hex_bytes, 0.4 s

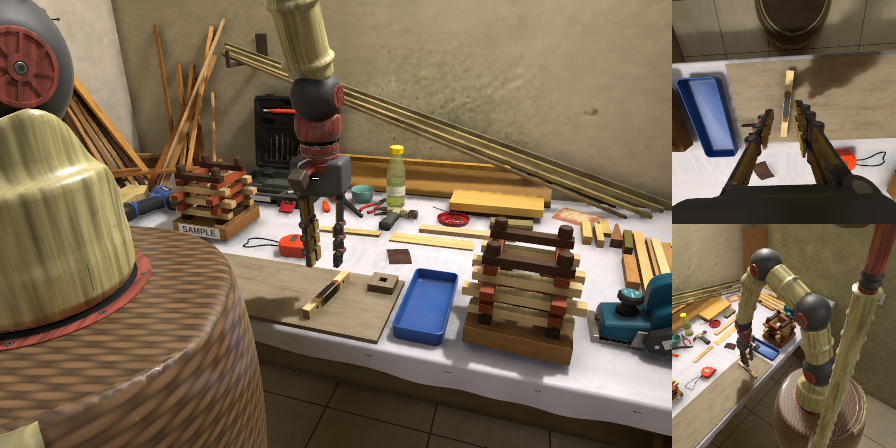R -30 393 769, 1 100 0, -93 1 36, 34. Base. Camera 503, -1 40 92, 100 3 0

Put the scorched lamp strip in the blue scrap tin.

7DFAD49DB7F68017F7BE6800800800
